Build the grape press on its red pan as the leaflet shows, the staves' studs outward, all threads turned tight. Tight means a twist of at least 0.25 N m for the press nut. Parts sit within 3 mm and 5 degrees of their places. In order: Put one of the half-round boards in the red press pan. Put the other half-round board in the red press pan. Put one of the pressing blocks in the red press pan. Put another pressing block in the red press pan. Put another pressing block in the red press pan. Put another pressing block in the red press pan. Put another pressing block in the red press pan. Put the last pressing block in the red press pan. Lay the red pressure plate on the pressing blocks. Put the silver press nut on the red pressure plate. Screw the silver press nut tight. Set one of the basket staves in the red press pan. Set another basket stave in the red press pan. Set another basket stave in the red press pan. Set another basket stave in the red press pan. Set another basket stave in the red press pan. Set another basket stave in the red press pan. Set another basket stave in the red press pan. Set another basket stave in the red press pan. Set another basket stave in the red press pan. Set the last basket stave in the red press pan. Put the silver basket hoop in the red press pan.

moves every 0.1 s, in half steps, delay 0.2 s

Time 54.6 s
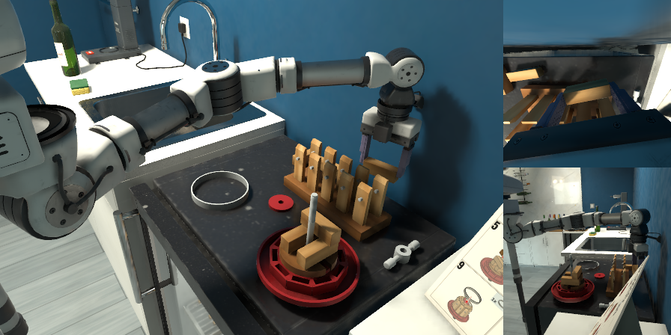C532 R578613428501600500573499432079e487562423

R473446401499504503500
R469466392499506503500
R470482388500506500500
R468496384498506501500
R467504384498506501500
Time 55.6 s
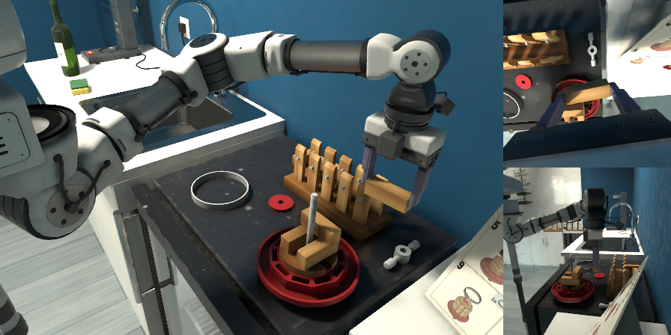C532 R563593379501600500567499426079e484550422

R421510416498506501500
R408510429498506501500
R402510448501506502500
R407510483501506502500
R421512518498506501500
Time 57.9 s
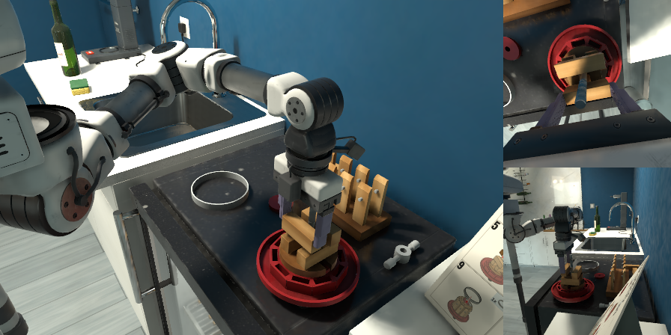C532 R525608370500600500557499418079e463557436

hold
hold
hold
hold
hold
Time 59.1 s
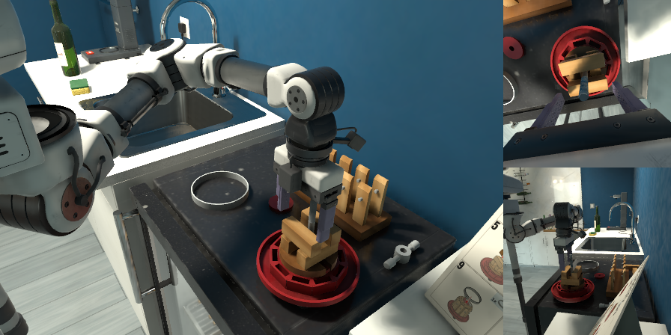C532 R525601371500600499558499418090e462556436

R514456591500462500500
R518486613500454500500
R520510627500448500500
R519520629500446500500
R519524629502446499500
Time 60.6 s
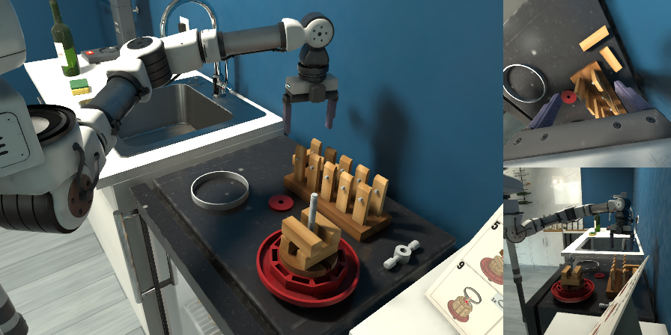C532 R539602457501600499595499530098e449556440

R514586574502468499500
R509588543502482499500
R508576521502492499500
R505554507
R503534501
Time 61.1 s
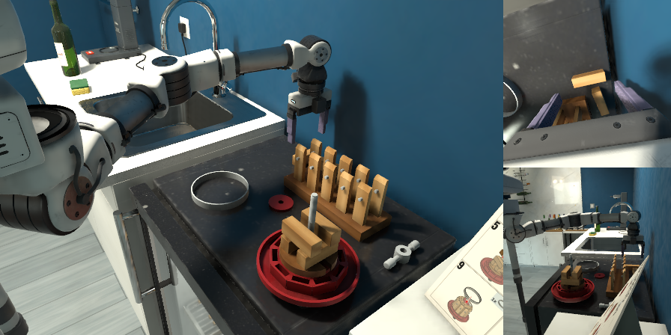C532 R541620477501600500583500556098e459565439

R502516499
hold
hold
R499500498
hold
hold
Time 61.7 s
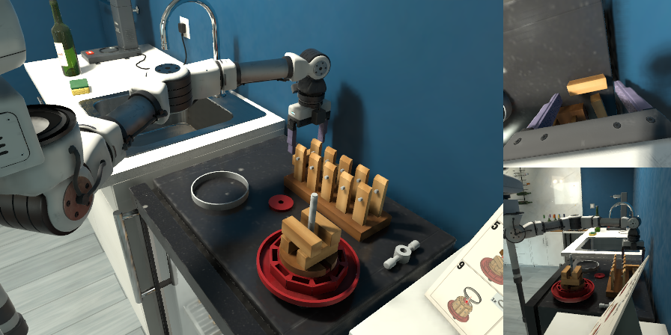C532 R542626477501600501583499556098e459569439

hold
R500510500
R500520500
R500534500
R500538500
R502534499500498500500
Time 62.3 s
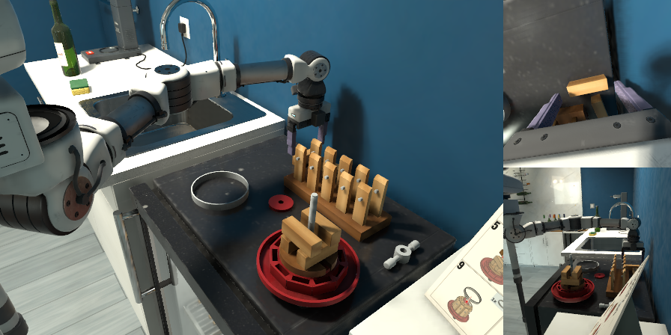C532 R542628477501600501583499556098e459570439

R500520500
R500510500
hold
hold
R500500500500500500470
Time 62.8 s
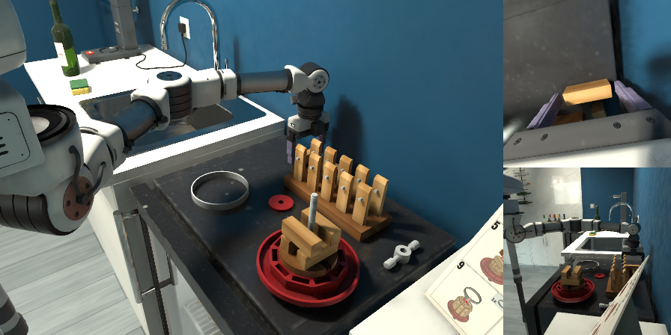C532 R542635477501600500582499557098e459573439

hold
hold
hold
hold
hold
hold
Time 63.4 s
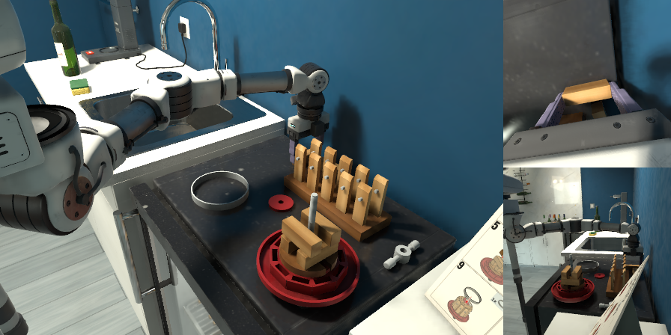C532 R542635477501600501582499557079e459573439

hold
R500486500
R500466500
R500434494
R497408486
R496394472
R493396456
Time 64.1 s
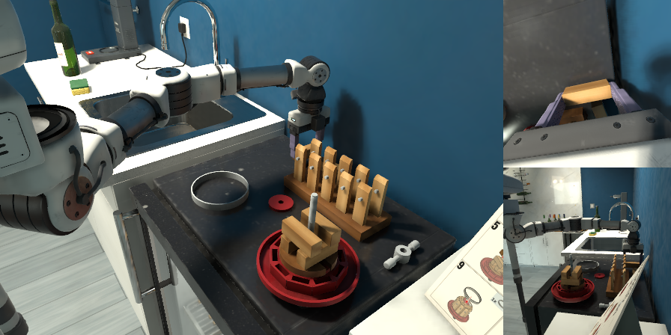C532 R542628477501600501582499557079e459570439

R491408433
R487422417
R484442404
R483458394
R482470387
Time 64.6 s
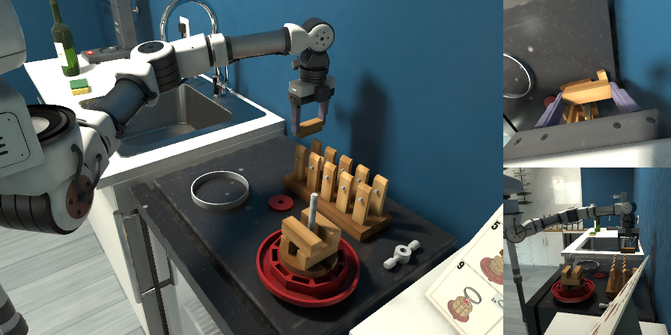C532 R540606466501600501582498557079e452557439

R484476385
R484482385
R483484383
R481482383
R481482383
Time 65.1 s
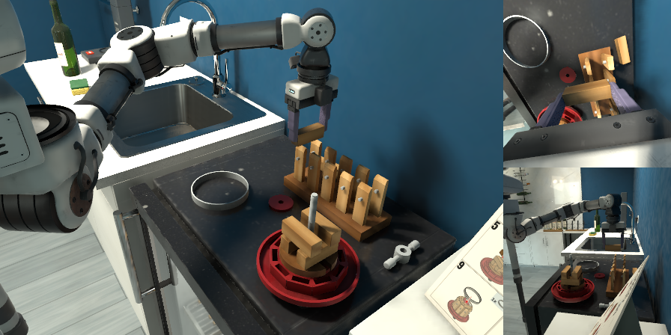C532 R535596435501600501582499557079e445550439

R484482385
R484482385
R483482383498498501500
R484484385
R485492393
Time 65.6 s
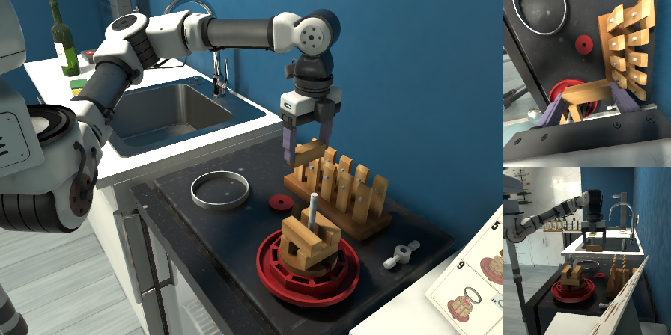C532 R531591406501600501582499557079e445544437

R487506407
R491530433
R494548460
R496548484
R499532496
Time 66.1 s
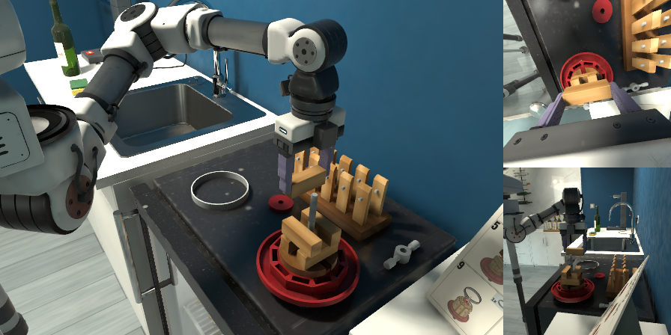C532 R527592381501600501582499557079e453540434

R500516500
hold
hold
hold
hold
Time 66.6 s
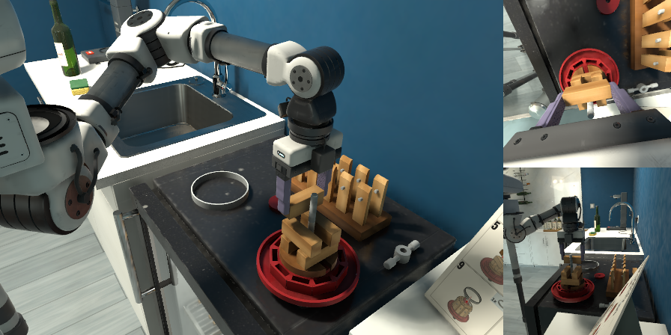C532 R526599379501600500582500557079e454543434

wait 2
R502510499
R503520497
R502526495
R501522497502500499511
R500512500
R500504500
hold
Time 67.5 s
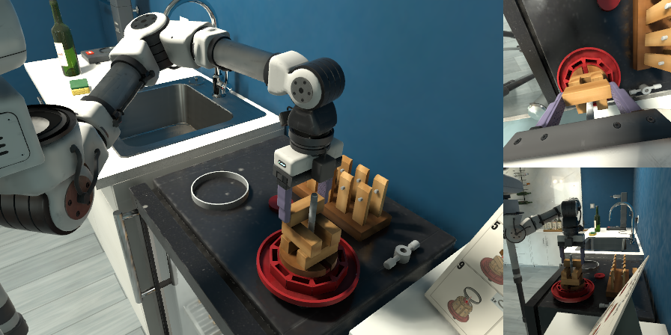C532 R527603378500600500582500557079e455544435

hold
hold
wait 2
R499488503
R499472503
R500460506500502500500
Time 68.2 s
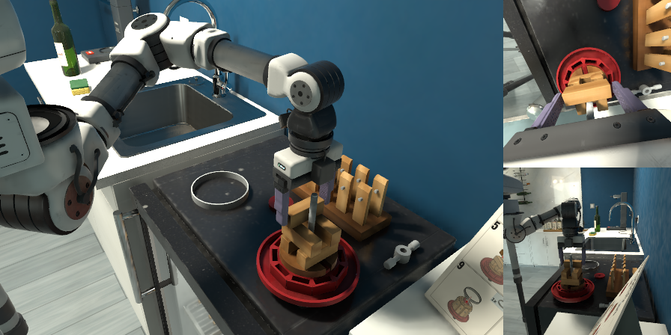C532 R527604378501600501582499557090e455544435

R504456516500508500508
R512470540500520500500
R523488568500532500500
R532504593500544500500
R537512608501552502500
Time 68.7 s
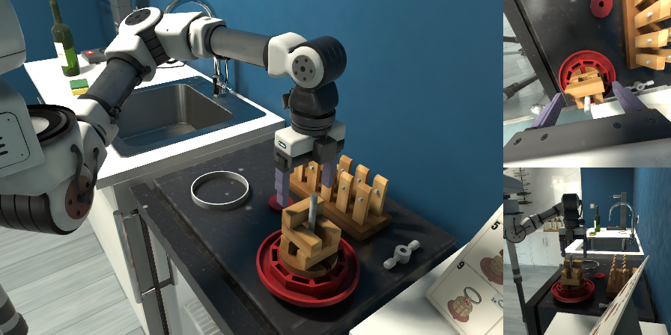C532 R527596381501600501584499554090e453542435

R540516615500556500500
R540516615500556500500
R540516615500556500500
R542516615502556499500
R542516617502556499500
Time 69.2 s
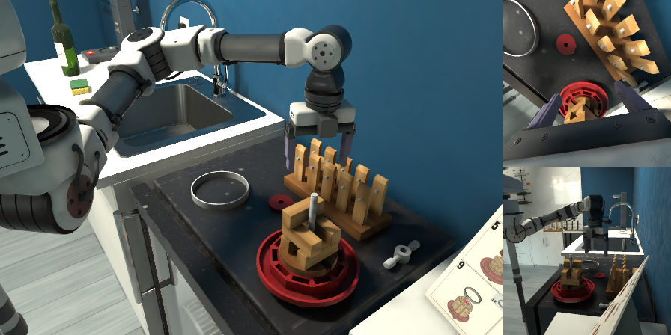C532 R537598409501600500599499510098e451552438

R540516617502558499500
R540516615502558499500
R540518615502556499500
R540530611502554499500
R538546603500550500500
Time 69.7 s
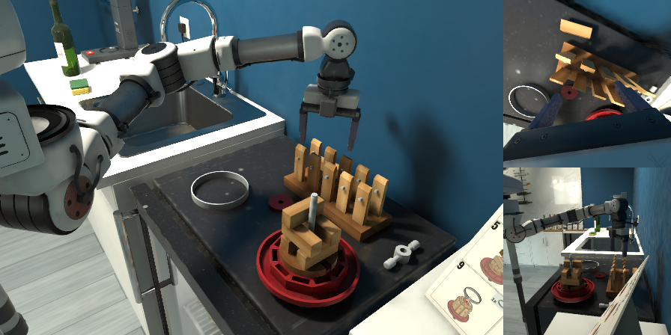C532 R546601436501600500594499466098e457559438

R530566583502542499500
R524578559502530499500
R514578533501518497500
R508568516
R504548505502502499500
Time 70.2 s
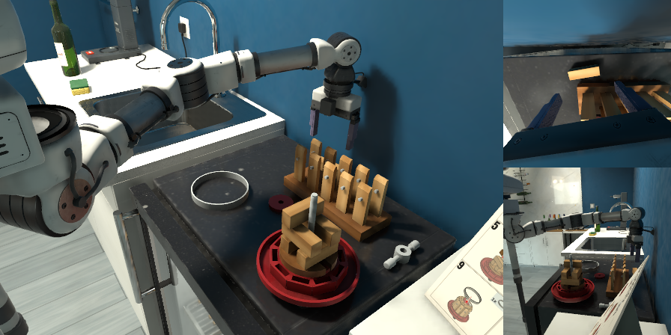C532 R555615462500600499570499429098e469566435

R503530501
R502512499
hold
hold
R500500500
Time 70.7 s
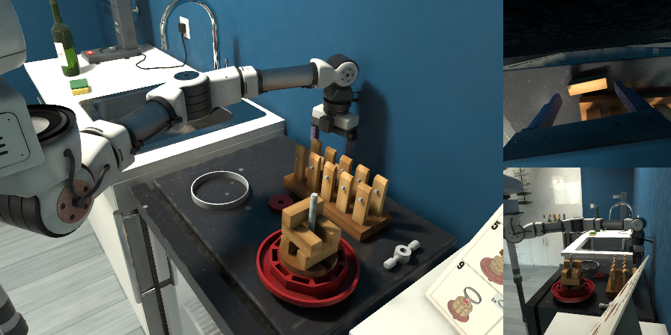C532 R556626464501600500568499427098e470572435

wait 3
R500510500
R500520500
R500534500
R500540500
R500534500
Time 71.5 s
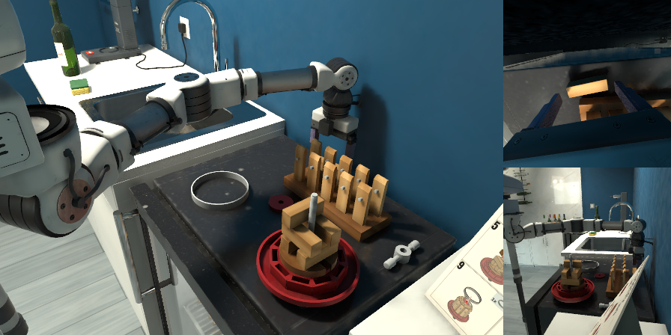C532 R556629464501600500568499427098e470573435

R500520500
R500510500
hold
hold
R500498500500500500470
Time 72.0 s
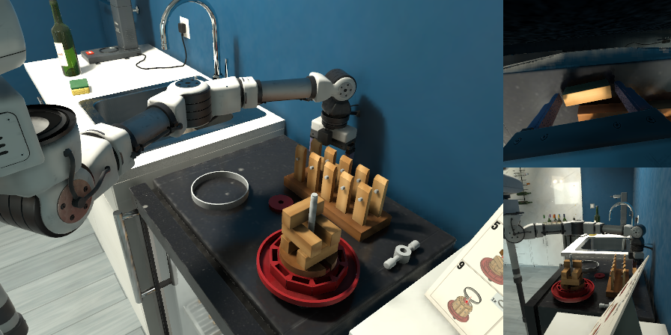C532 R556635464501600500568499427098e470576435

hold
hold
hold
hold
hold
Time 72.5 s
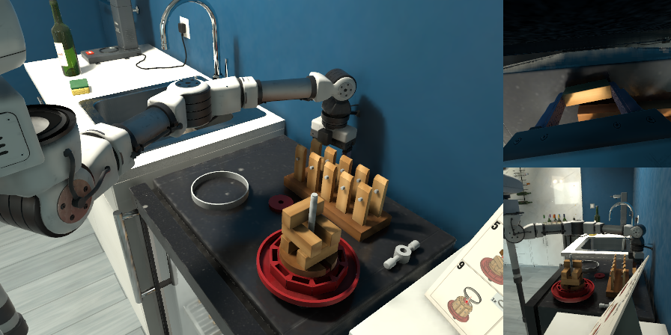C532 R556635464501600500568499427080e470576435

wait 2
R500486500
R500466500
R501432496500498500500
R500406489500496500500
R501390478500494500500
R500390466500490500500
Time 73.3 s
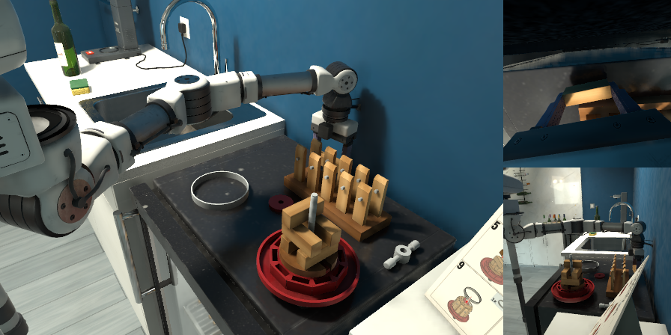C532 R556628464501600500568499427079e470573435

R502396446500482500500
R503406431500476500500
R505422413500472500500
R504440401498468501500
R505460390498466501500
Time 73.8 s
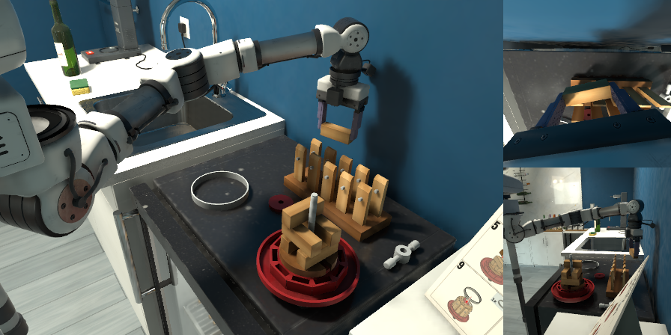C532 R556604455501600500575499434079e468559434

R503474384498464501500
R504488382498462501500e506492494
R504496382500462500500e516498492
R505502379498462501500e519496489
R505502379497462499500
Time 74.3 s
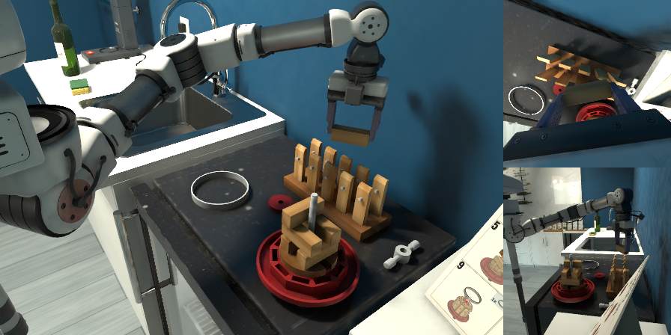C532 R557591425501600500592499462079e468553432

R504504382498460501500
R504504382500460500500
R506504381500462500500
R504502382500462500500
R498502390498462501500
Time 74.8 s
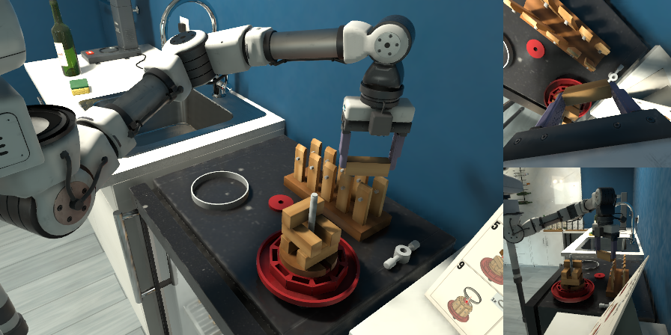C532 R558592394501600500600499495079e475550428

R490502402497462499500
R467502427499462498500
R444502452500460500500
R419502483498460501500
R408504504498462501500
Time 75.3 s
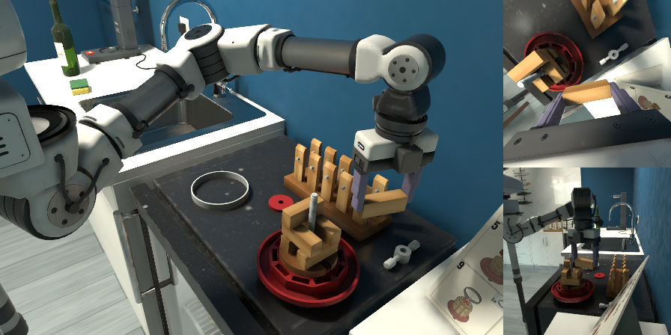C532 R556593368501600500596499528079e482546421

R412512515498468501500
R431520516501476502500
R461526510501486502500
R487524505
R498516501
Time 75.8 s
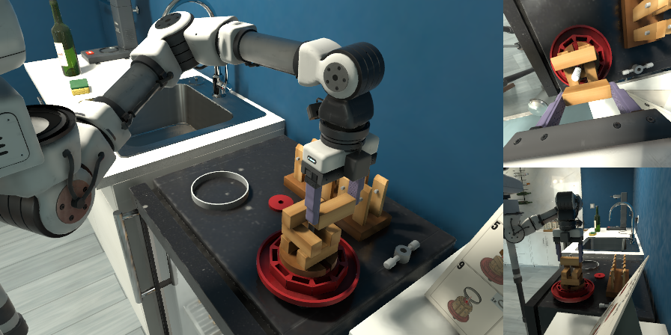C532 R537595367502600499584499554079e468543429

hold
hold
hold
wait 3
R499510503
R498522505
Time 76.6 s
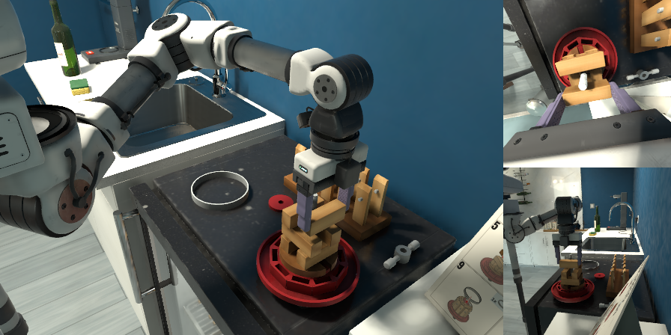C532 R534599368501600500582499557079e466544430

R498526505501500502500
R499522503501500502511
hold
hold
R500500500
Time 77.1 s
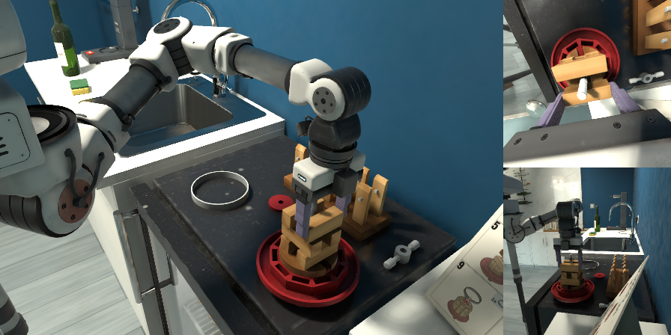C532 R533604369500600500582500557079e467545431

hold
hold
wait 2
R501486497
R501468497
R501448502500502500500
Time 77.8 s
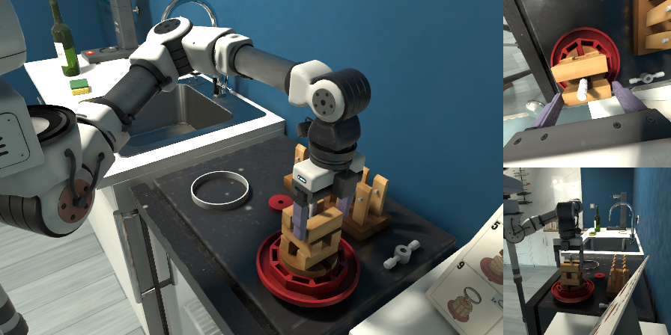C532 R533604369500600500582500557090e467546431

R497438510500506500486
R495450527500514500500
R490476548500522500500
R486510567500532500500
R484532578500538500500
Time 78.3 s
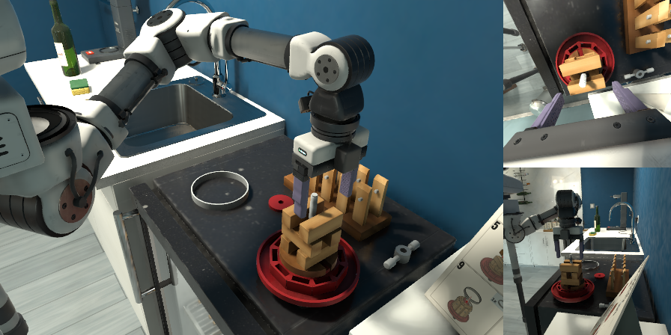C532 R533592371500600500585499553090e464542430

R483544583500540500500
R481546583500540500500
R481546583500540500500
R481546583500540500500
R481546583500540500500
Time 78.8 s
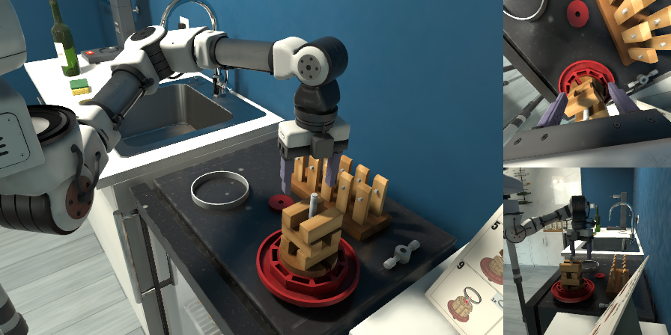C532 R530598388501600500596499527076e452552438

R483546583500542500500
R483546583502542499500
R483548583502540499500
R482556579500538500500
R484568572500536500500
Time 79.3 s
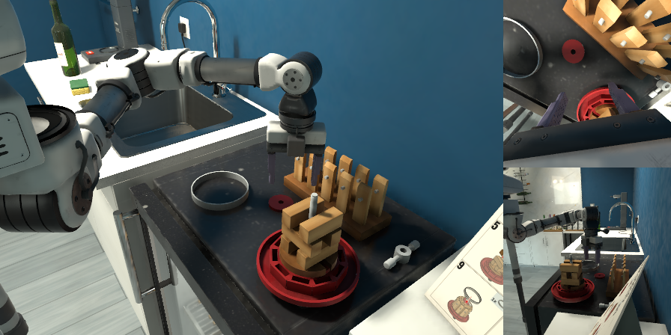C532 R525611412501600500599499488076e439563443

R489572551500526500500
R495568527500514500500
R498550511
R499532503
R500514500502500499500
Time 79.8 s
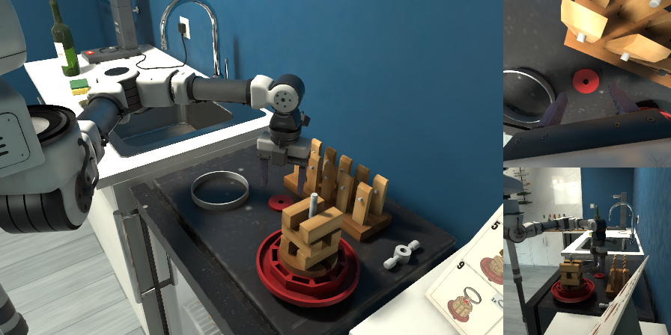C532 R521627428501600500593499463076e432573444

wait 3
R500500500
hold
hold
R500508500
R500514500
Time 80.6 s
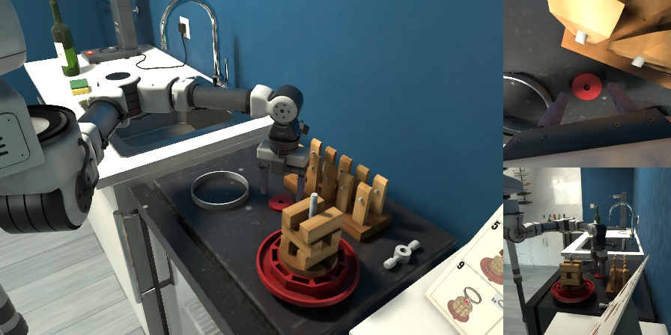C532 R521632428501600500593499463076e431575444

R500524500
R500528500
R500524500
R500516500
hold
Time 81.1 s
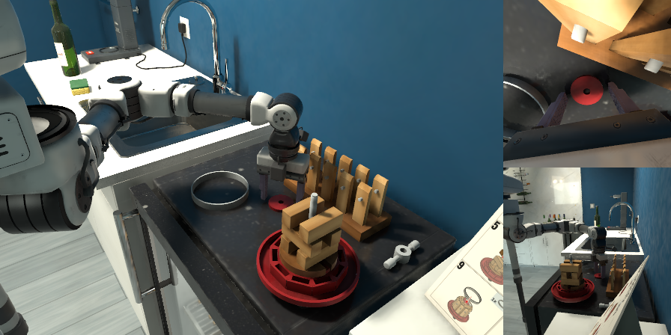C532 R521637428501600500593499463076e431577444

hold
hold
R500500500500502500472
hold
R500500500500500500500
hold
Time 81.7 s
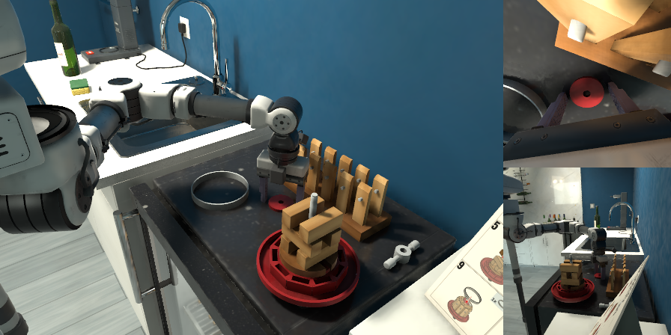C532 R521638428501600500593499462076e431578444

hold
hold
hold
hold
hold
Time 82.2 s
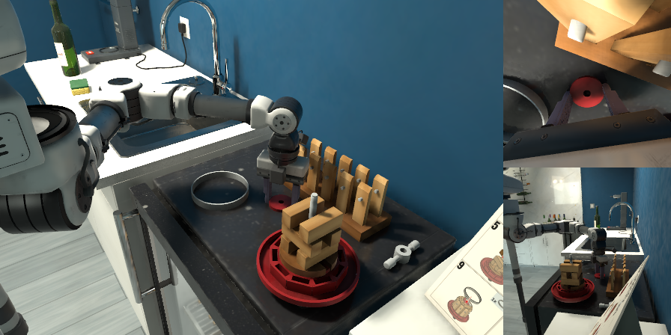C532 R521638428501600500593499462055e431578444

hold
R500484500
R501468496
R504442477
R507424455e521468499
R512414434
R513416425
R514416421
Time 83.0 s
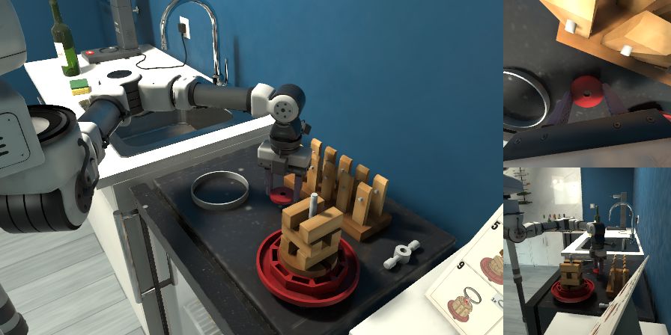C532 R522628424501600500593499462055e433573444

R514416421
R513418419
R513418419
R514418421
R514418421
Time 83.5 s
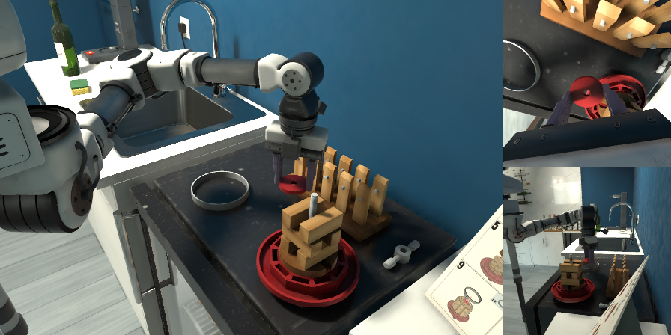C532 R525606403501600500593499462055e444562442

R513420423
R513426425
R512442434
R510466445
R505502462
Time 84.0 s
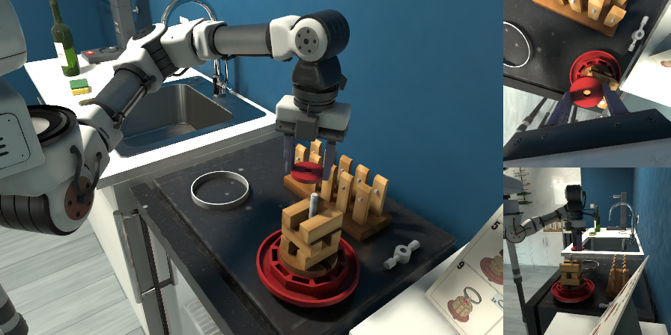C532 R528586383501600500593499462055e457548436

R504530477
R503538490
R501528496
R499514498
R498504501
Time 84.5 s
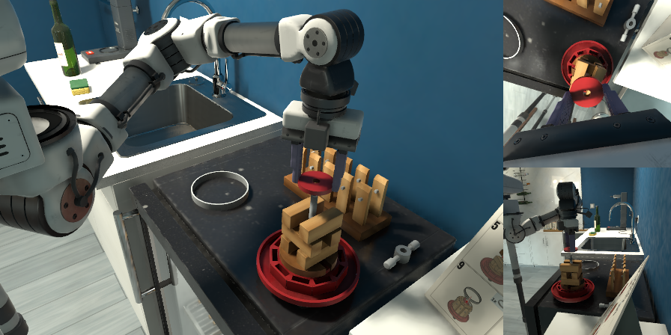C532 R530587374501600500593499462055e463547433

hold
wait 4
R500500500
R500504500
R500508500
R499510498
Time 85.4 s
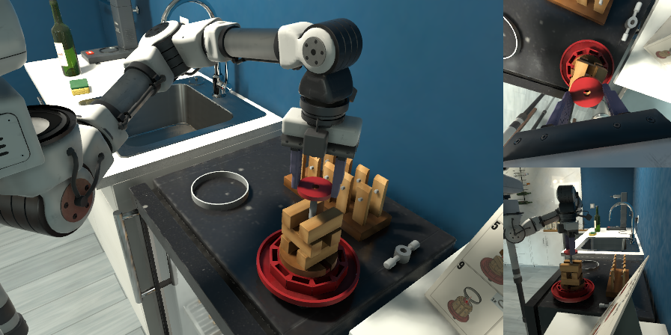C532 R530589374501600500593499462055e462548433

R499510498498500501500
R500510500
R500510500
R500510500
R500510500
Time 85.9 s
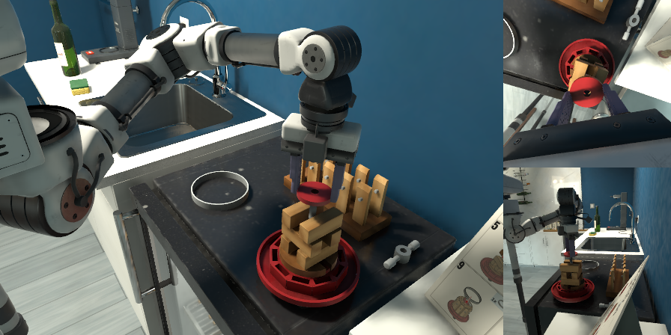C532 R530591374501600499593499462055e463549434

R500510500
R500510500
R500510500
R500510500
R500510500
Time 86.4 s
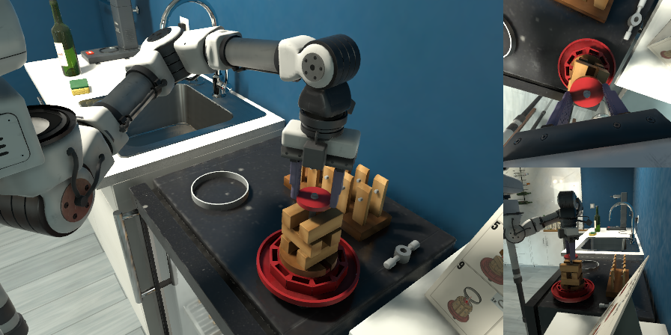C532 R530594374501600499593499462055e463550434

R500510500
R500510500
R500510500
R500510500
R500510500
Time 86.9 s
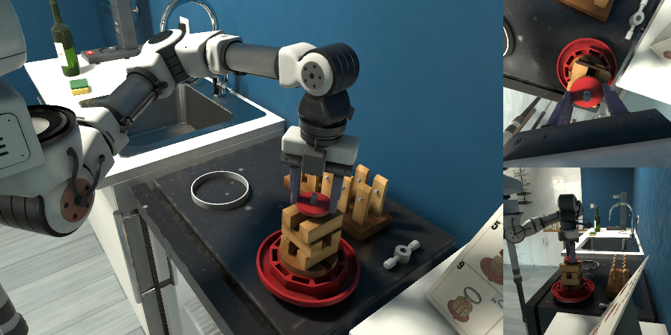C532 R530597374501600499593499462055e463552434

R500510500
R500508500500500500515
hold
hold
hold
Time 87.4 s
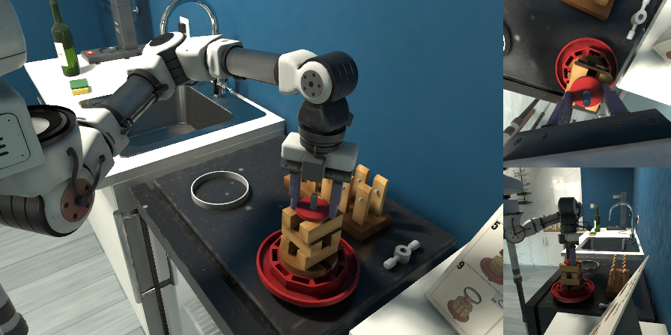C532 R530600374501600499593499462055e463553435

hold
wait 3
R500484500
R500468500500500500478
R509450501500504500500
R525446504500508500500
